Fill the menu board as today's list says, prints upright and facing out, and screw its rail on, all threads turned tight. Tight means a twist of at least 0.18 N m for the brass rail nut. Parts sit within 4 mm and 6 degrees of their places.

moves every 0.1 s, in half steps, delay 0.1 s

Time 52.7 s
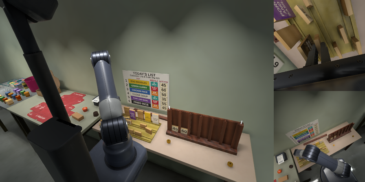C527 R442672488506599508431510428010e451547432

R580452443501570504500
R581454445501574504500
R581454445500574507500
R583452444500574507500
R582452442501572504500
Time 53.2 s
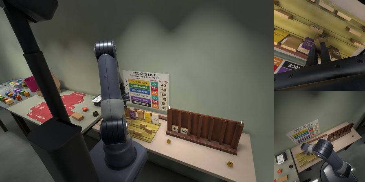C527 R464659474504600506401505488010e463534416

R580454443501572504500
R581454445499572506500
R581454445498572504500
R583456447500572503500
R587458446500570503500
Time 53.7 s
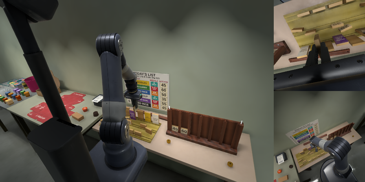C527 R485646459502600504416500554010e471526399

R589462449497566502500
R591466451498564501500
R593470454498562501500
R597472453498560501500
R597478456498554501500
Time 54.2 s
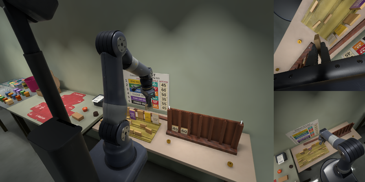C527 R510636445501600502464498593010e475523388

R598482457498552501500
R601486460497550500500
R603490464499546498500
R604494465499542498500
R606498467499538498500
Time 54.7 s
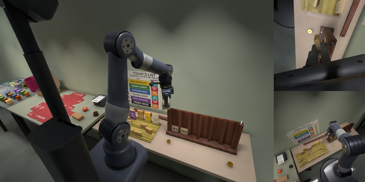C527 R536632434500600501512499599010e484525387

R605502470499534498500
R603506474500530500500
R602510475500528500500
R588512480499522498500
R573510484499516498500
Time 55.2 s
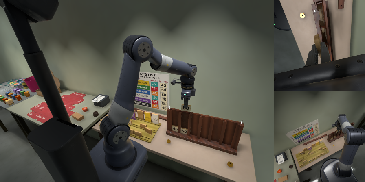C527 R564633426499600500543500590010e500531390

R551506488
R530504492
hold
hold
R500498500
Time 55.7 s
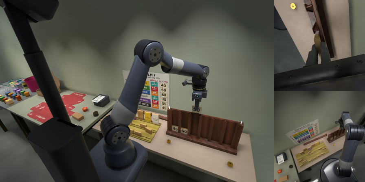C527 R577635423500600500549500587010e509536391

hold
R499500498500502500507
R497512500
R497526500
R498534501
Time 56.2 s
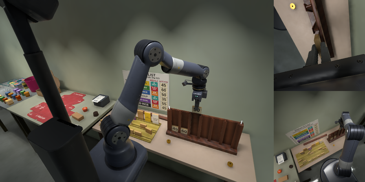C527 R577636423500600500550500587010e509536391

R498532501
R500526503502500499500
R504520505505500496500
R506510508512498493500
R507502512523498487500
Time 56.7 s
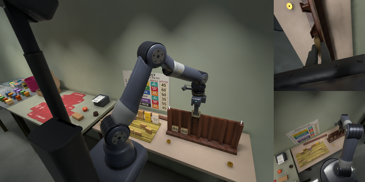C527 R577643424500600501550499587011e512538393

R509498515531498481500
R509496518539500478507
R509494518540498477507
R508494517541498478510
R508494517540498480505
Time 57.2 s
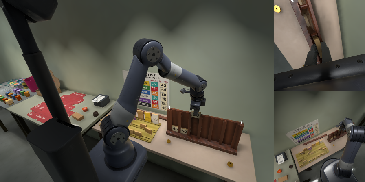C527 R577644424514596524548473583014e508534386

R502496509539500478500
R502496509539500478500
R503496510538498481500
R503496510537496482500
R501498512537492482500
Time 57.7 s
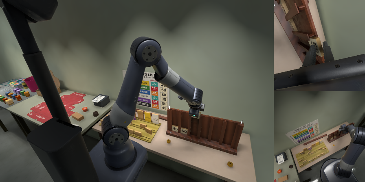C527 R577643424530579553539439569021e506532380

R501498512537490482500
R501498512535490483500
R501498512535490483500
R501498512537490482500
R503498510538490484500
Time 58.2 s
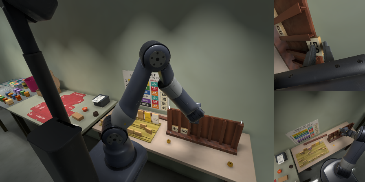C527 R577642424536554576524416549020e514536375

R505496509535490486500
R506498511529492488500
R506498511521494489500
R506498511512496493500
hold
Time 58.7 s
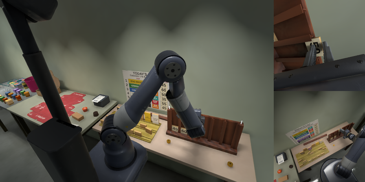C527 R576642423535528589511404526020e527546370

hold
R507506512
R506516511
R506536511502500499500
R505550514
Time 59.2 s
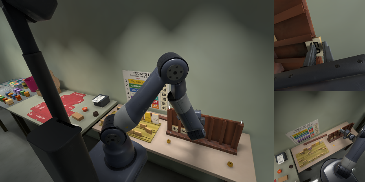C527 R576643423535527590510404525019e528547370

R505558514
R505566514
R505568514
R505568514
R505570514
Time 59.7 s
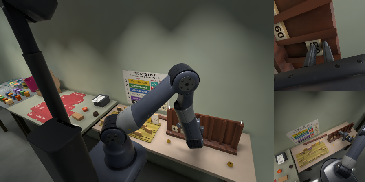C527 R576659423536527590511404524019e539560370

R507568512
R507562512
R505556514
R505544514
R505530514
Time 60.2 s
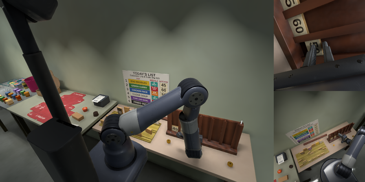C527 R576676423536527590511404524019e548575370

R505516514
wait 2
R507500512
R506500511
R500496500
R486492485500498500513
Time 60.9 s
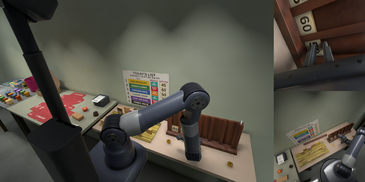C527 R576680423535527590511404525019e549579370

R455490477487494510500
R426490479471492525500
R405490497457488536500
R391494516448484545500
R385496525445482547500
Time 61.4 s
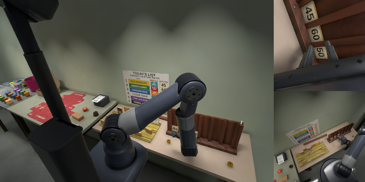C527 R562678419524548584524413543032e542565370

R384494523446484544500
R389492522451486538500
R390492527454488535500
R389492530459490532500
R393492532464492525500
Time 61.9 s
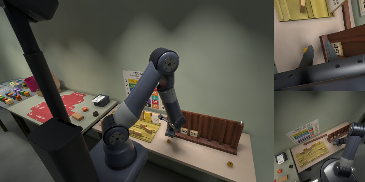C527 R531676426488584553542456580032e521544389

R394492533469494522500
R398492535472496516500
R399494540476498511500
R400494544478500507500
R406496545483502501500
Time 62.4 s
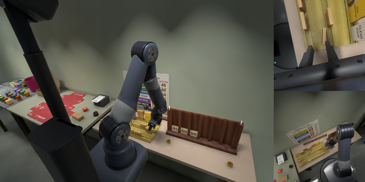C527 R503674436470592526542488590032e504538406

R405496548486502495500
R405498550491502492500
R409498552493504490500
R409498552491504489500
R409498552493504488500
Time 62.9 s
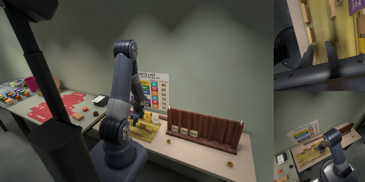C527 R477674449475596514543498590032e483537417

R408498551493504488500
R411498551493506488500
R409498552493506488500
R409500552491506489500
R412502550491504489500
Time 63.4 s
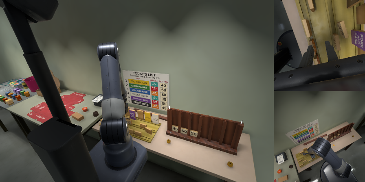C527 R450674465490599506546499589032e458540425

R418504548493504488500
R430506541495504491500
R442510532497504492500
R462512519496502495500
R477514513
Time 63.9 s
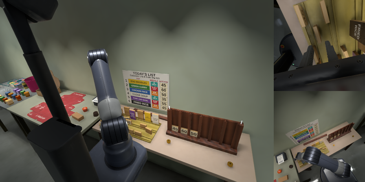C527 R432676475499600501548500588032e446546430

hold
R498502501
hold
hold
R502510496500500500490
R502522496
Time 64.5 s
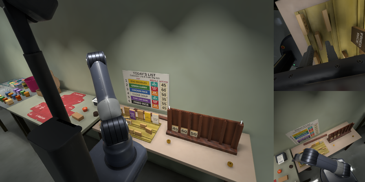C527 R428678477500600500549500587032e444549432

R500530497
R500532500
R502530499
R502526499
R502514499
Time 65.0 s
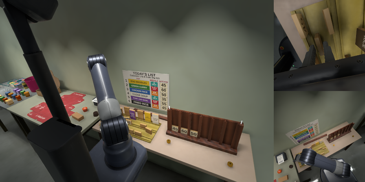C527 R428686477500600499549501587022e442554436

hold
hold
R500498497500500500478
hold
hold
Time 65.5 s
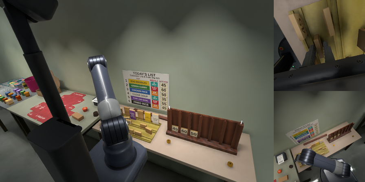C527 R428688477500600499549501587020e442555437

hold
hold
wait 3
R502482499
R503464498
R515442493
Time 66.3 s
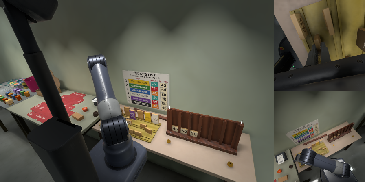C527 R428685477500600500549501587010e442554436

R530426487
R557432476
R580450466
R595458462
R596460461
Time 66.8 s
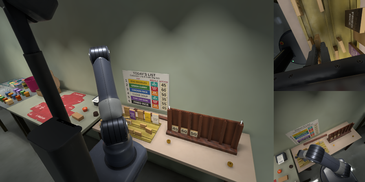C527 R443669472499600500549501587010e451542426

R594462461
R595462462
R595462462
R596460461
R596460461
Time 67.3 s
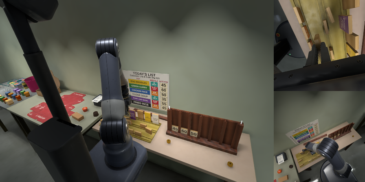C527 R468659462499600500549501587010e465532413

R596462461
R596462461
R596462461500502497500
R598460460
R595460462499500498500
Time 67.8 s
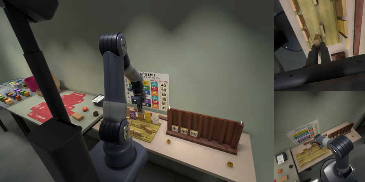C527 R494648451499600501549500587010e474527399

R598460463
R598464463
R599464462
R596468461
R599470462
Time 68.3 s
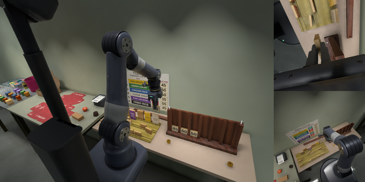C527 R520638441499600500549500587010e480525390

R599474462
R600478463
R602482462
R600486463499502498500
R602490462
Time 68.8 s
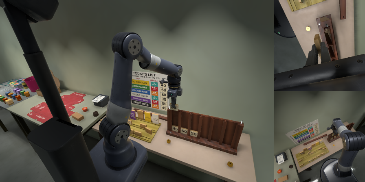C527 R548632431499600500549500587010e489527389

R600496463
R602500462
R600504463
R599506464499500498500
R588510467
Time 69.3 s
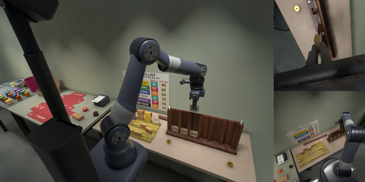C527 R575632421499600500550500587010e505533389

R570512474
R547508482
R529506488
R514502495
hold
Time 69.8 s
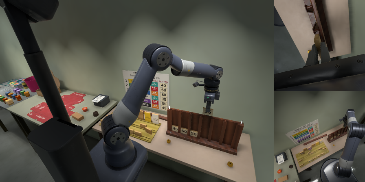C527 R590635416500600500549500587010e517540389

hold
hold
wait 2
R497498502
hold
hold
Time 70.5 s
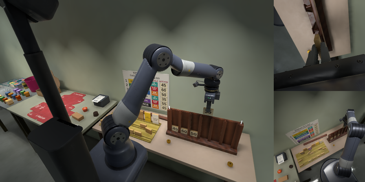C527 R590635416500600500549500587010e517541389

hold
R496514498500500500507
R496528498
R497534500
R498532501
R500528503
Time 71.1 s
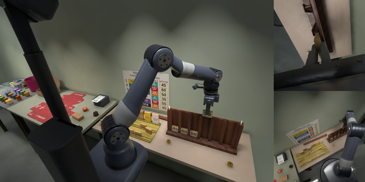C527 R590639416500600500549500587010e519542390

R504520505503500498500
R503510508512500493500
R506502511523498487500
R507496515532498483500
R508494517537500479507
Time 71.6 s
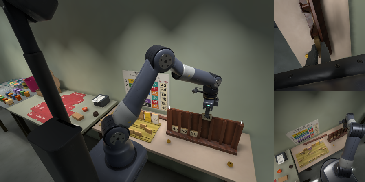C527 R590644416504600506549493587011e519542389

R508494517540498477500
R506494518540498477510
R506494518541498478505
R500496507540498480500
R500498507538500481500
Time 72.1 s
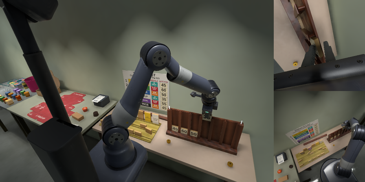C527 R590643417522589539544455578021e514536380

R501496512537500479500
R500498510538496481500
R500498510537492482500
R500498510535490483500
R499498511537488482500
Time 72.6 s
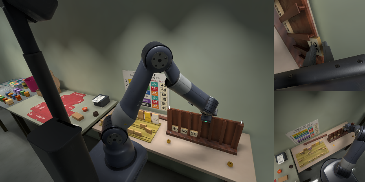C527 R590642416534570563534429562020e515537374

R499498511537490482500
R501498512536490485500
R503498510536490485500
R503498510535490483500
R503500510529492488500
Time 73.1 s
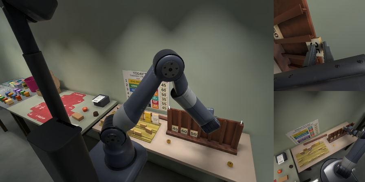C527 R590642416537542583518409538020e525544368

R506498511521494491500
R506498511512496493500
hold
hold
R504506512
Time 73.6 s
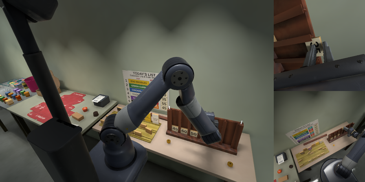C527 R589642415536527590510404525019e531550365

R504518512
R504536512
R505550514
R505558514
R505566514
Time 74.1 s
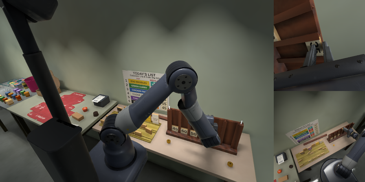C527 R589648415536526590510404524019e535555365

R505570514
R505570514
R504572515
R505572514
R505566514
